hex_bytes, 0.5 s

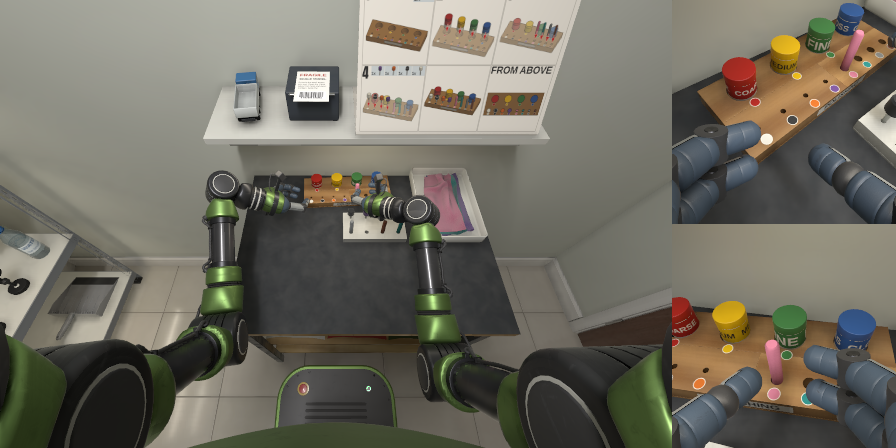R 93 678 557, -22 52 83, 96 -2 27, 26, tips 0 -22 146, 12 20 146, -12 20 147. L -109 671 525, 53 62 59, 74 0 -67, 29, tips 0 24 145, 12 -22 147, -12 -23 147. Base. Head 0 57. Camera 787, 0 84 54, 100 0 0

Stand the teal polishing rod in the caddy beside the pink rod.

6C399257B8EC83B79FCB0800800800800800800800800800800800800800800800C41800800800800800800800800800800800800800800
